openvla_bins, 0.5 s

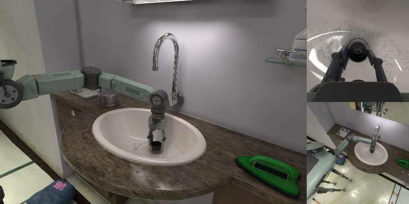R 18 211 968, -4 93 36, 93 16 -32, 53. Base. Camera 1269, 4 -93 -36

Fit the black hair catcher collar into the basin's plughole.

128 136 131 128 128 128 101 128 128 128
